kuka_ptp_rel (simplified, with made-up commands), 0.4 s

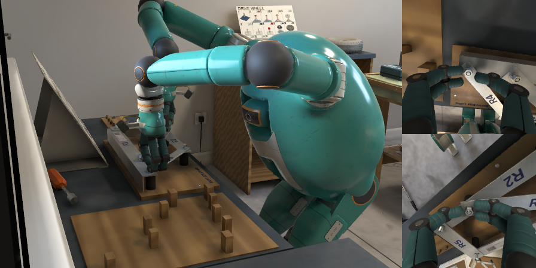R joints 141 68 -104 132 105 -69 32, 380 -125 57, 1 0 -100, 58 81 0, 17, tips 0 -18 130, 12 16 130, -12 17 131. L joints 127 68 -92 105 -76 79 -23, 511 165 57, 0 -1 -100, 9 -100 1, 17, tips 0 18 130, 12 -17 131, -12 -16 131. Torso joints 356. Base. Camera 830 1262 504, -36 -88 -30, -93 37 1

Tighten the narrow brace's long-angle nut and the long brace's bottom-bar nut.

R: PTP_REL {A1 -3.30, A2 1.43, A3 3.88, A4 0.40, A5 -0.89, A6 -2.50, A7 -46.18}
R: GRIP(17.0)
L: PTP_REL {A1 2.58, A2 -0.79, A3 -3.32, A4 -0.61, A5 1.25, A6 -1.68, A7 45.85}
L: GRIP(16.7)
